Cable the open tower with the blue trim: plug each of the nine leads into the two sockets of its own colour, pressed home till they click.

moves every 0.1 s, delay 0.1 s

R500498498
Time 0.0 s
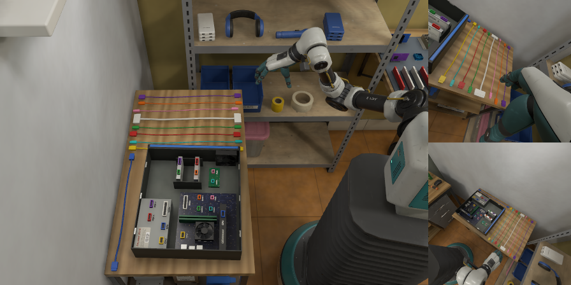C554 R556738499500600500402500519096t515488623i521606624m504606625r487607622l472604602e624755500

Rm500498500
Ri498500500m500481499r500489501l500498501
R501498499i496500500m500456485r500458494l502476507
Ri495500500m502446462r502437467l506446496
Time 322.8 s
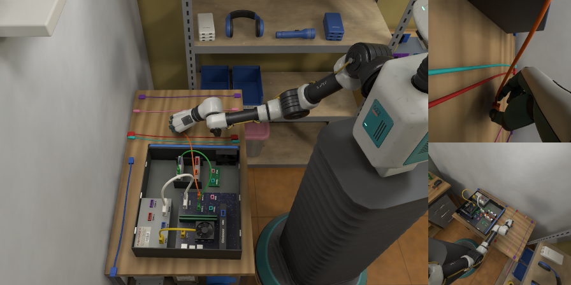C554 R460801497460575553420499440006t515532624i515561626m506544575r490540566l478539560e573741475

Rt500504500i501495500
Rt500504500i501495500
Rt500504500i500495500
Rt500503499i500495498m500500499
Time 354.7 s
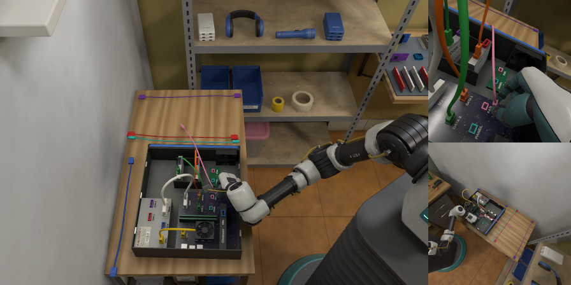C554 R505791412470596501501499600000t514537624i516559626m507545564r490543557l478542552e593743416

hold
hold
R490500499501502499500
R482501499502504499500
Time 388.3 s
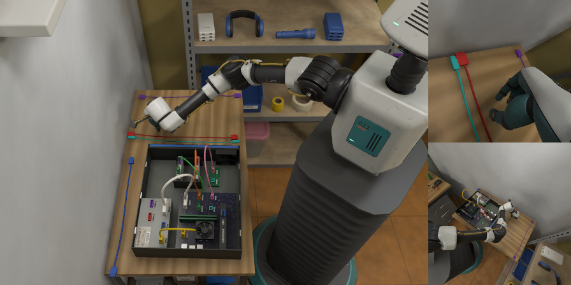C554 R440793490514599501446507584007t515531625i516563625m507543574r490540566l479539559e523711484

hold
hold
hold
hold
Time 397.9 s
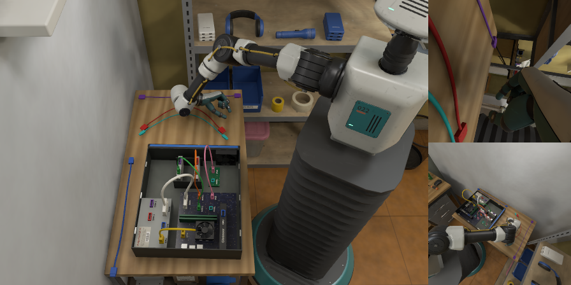C554 R513792509571558460553493585012t515528625i515565626m507543574r490540566l478539560e515699497

R499494491500503500500
R496491485499507501500
R491487476499511501500
R488486468498513501500
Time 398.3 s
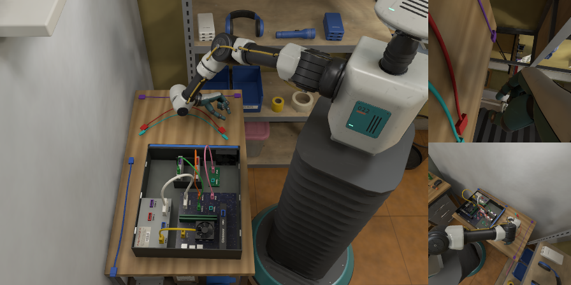C554 R512790505568558455558494581012t515528625i515565626m507543574r490540566l478539560e514697496

R489490464498514501500
R493497467498512501500
R498505477499508500500
R503510488
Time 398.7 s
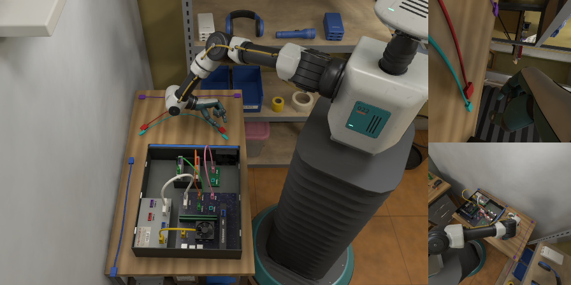C554 R507788491558558443572497570012t515528625i515565626m507543574r490540566l478539560e510694494

R505507495
hold
R501498499
R501498499
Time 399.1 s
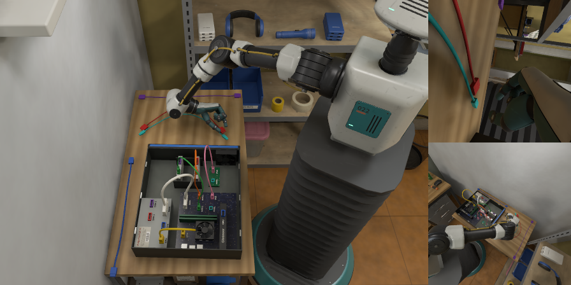C554 R508791489558557442573497569012t515528625i515565626m507543574r490540566l478539560e512698494

hold
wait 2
R501498499
R500498499
hold
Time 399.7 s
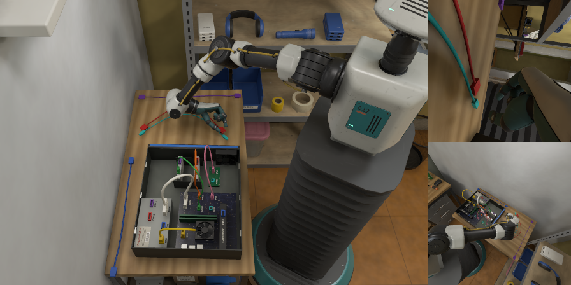C554 R508791489558557442573496569012t515528625i515565626m507543574r490540566l478539560e512699494

hold
R501498498
hold
R502502496t500502500i500499500
R505508494499499501500
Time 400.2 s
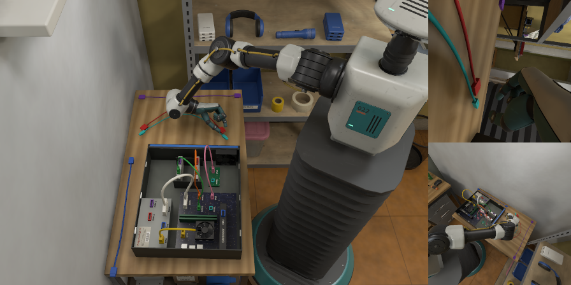C554 R508792489558557442573496569011t515528625i515565626m507543574r490540566l478539560e513699494

R507515493
R507519493
R506518494
R506514494
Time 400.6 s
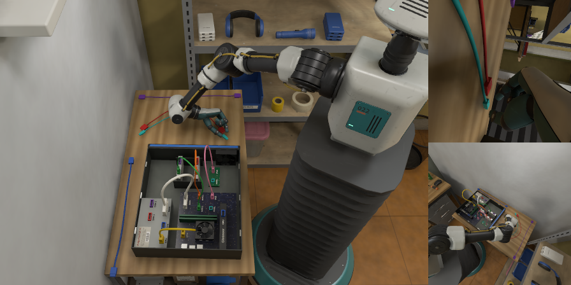C554 R510799487558557442572498569009t515530625i516564626m507543574r490540566l478539560e516706493

R505508495
hold
hold
R500499500
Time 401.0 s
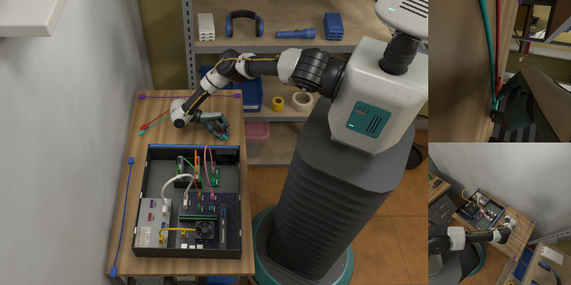C554 R511802486558557442572498569009t514530624i515564626m507543574r490540566l478539560e518712492

R499499502501499500500
R499500502t502499500
R500501501t503499500
hold
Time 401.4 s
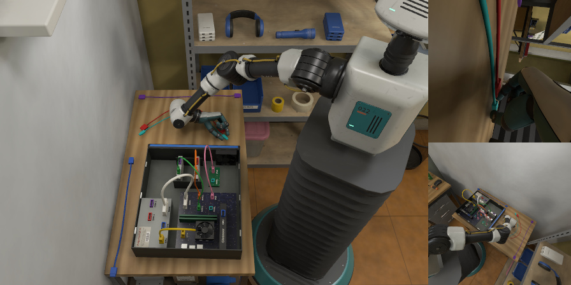C554 R511802487559557443571497570009t513529624i515564626m507543574r490540566l478539560e519713491

Rt504500500i500500499
hold
Rt505500500
hold
Rt503503500i500498500
Rt503508499i501494499m500500497r500500498l500500498
Rt503511498i501492498r500500497l501500497
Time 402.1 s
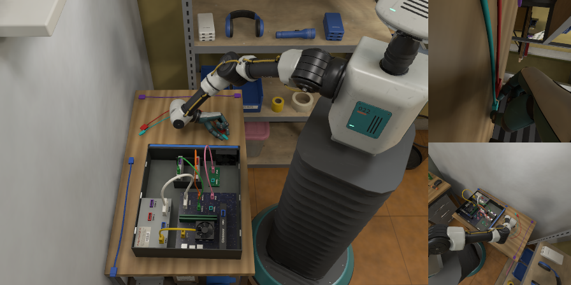C554 R511802487559557443571497570010t513529624i515564625m507543574r490540566l478539560e519714490

Ri502491498m500500497r500500497
Rt502507498m500500497r500500497l501501497
R500500499t502504499i501491498m500500497r500500497
Rt502504499m500500497r500500497l500500498
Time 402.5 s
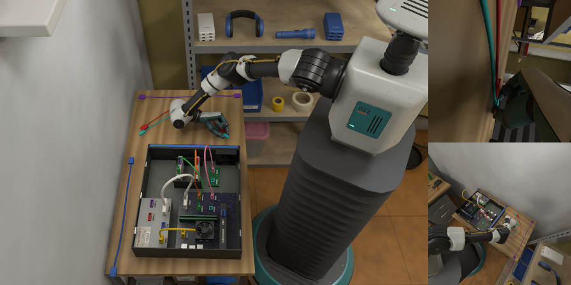C554 R511802487559557443571496570000t514538623i515563625m507543571r490540562l479539556e519714490

Rm500500497r500500497l500500498
Rt502504499i502491498m500500497l500500498
Rm500500497r500501497l500501498
R501498499500500500500t502505499i502490497m500500497l500501498
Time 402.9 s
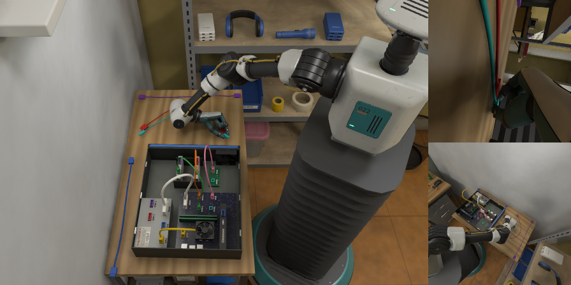C554 R511802487559557443571496570000t514538623i515562625m507544567r490540559l479540554e519714490

R500497498500500501500
R500496498t501506498m499501498r499501499l500501499
R500492498i501492498l500501499
R501488499t501505498i501494498r500502499
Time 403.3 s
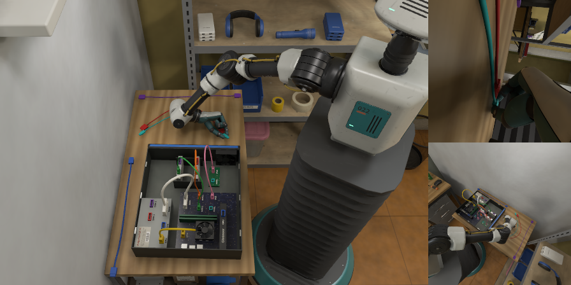C554 R511802487559557443571497570000t515537623i516560625m507544564r490541557l478541552e518712491

R501484499500500501500t501502499i500497499r500501500
R501483499t500501500i500498500m500500502r500500502l501499502
R501488499m500499503
Rm500499503r500500503l501499502
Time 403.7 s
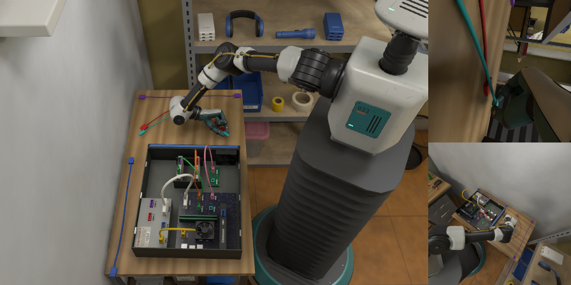C554 R511797487558558443571497570001t515537623i516561625m506545563r490542557l478542551e516705494

Rt500503500i500497499m500500503r500500502l500499502
Ri500496499
R500497499t500504499i500495499
R496493501500497501500t500505498
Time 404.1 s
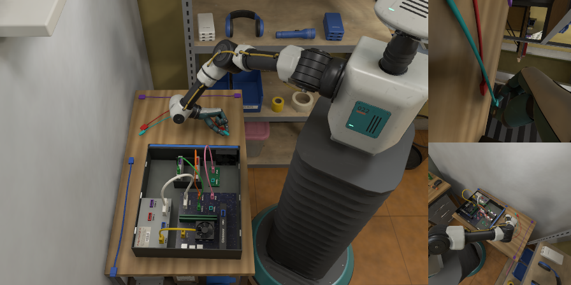C554 R511796487558558443571497570001t515537624i516561625m506544567r490542560l478540554e515703494

R490488502499494502500t500506498i501494498m500500499r500500499l500501499
R482485503498488503500
R476484502498482505500i501493498m500500498
R473487498498477508500r500500499
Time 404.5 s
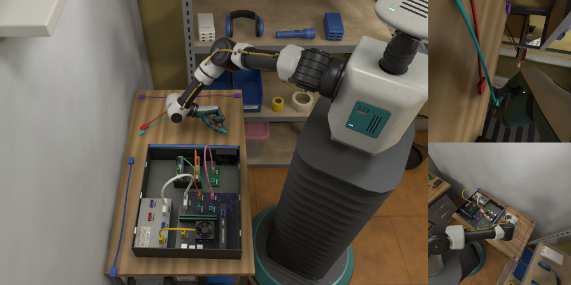C554 R507793489562558447565500576000t515537623i516560625m506544567r490542559l478541554e513700493

R472490496498475510500
R473493493498476509500
R477494492498479508500
R482495492498484506500t500506498l501500499
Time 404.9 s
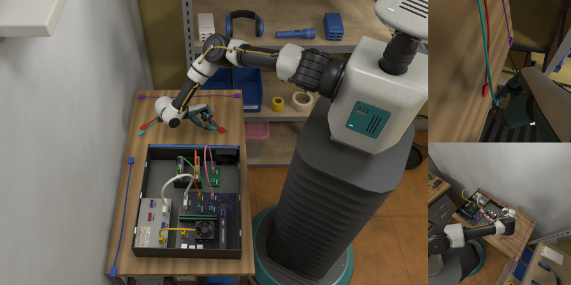C554 R495790489569564467536509593000t515537624i516560625m506544565r490542558l478541553e507694490

R488495494499488505500i501494498
R494496495
R499497498500498501500t500505499
R501498499
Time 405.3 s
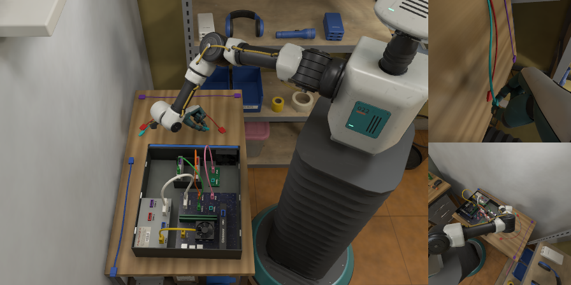C554 R489789487570568478518512598000t515537623i516560625m506544565r490542558l479541553e505691489

hold
hold
hold
B501506497
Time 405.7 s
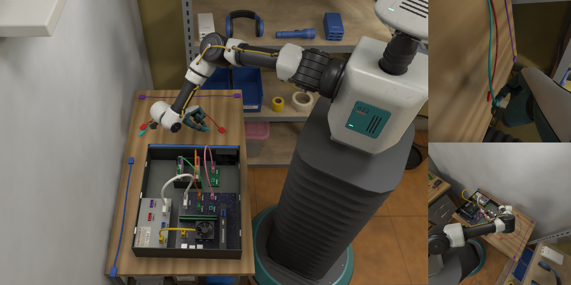C554 R489789487570568478518512598000t514537624i516560625m506544565r490542558l479541553e505692489

B504516491
B507528484
B510538478
B512547473
